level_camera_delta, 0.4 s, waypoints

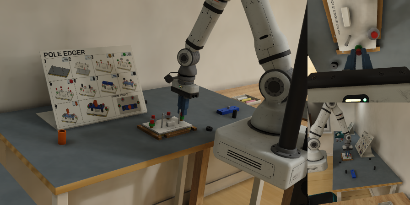R 162 553 1526, 0 100 0, -63 0 78, 13. Base. Camera 614, 3 33 95, 100 -8 0

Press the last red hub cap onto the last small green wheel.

R500510500500500500487 B500500500
